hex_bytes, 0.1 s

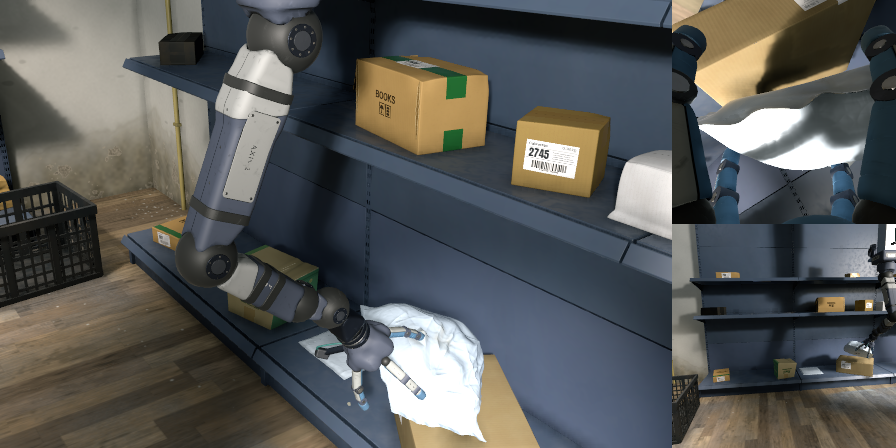R 115 801 1201, 49 77 40, 65 -63 42, 150, tips 0 -86 147, 85 0 147, 0 86 147, -81 -1 149. Base. Camera 1217, 0 38 93, 100 -1 0

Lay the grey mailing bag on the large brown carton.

8B48B07E27FB85A8B10088008008008008008007FC80C7FA7F48047FE800800800
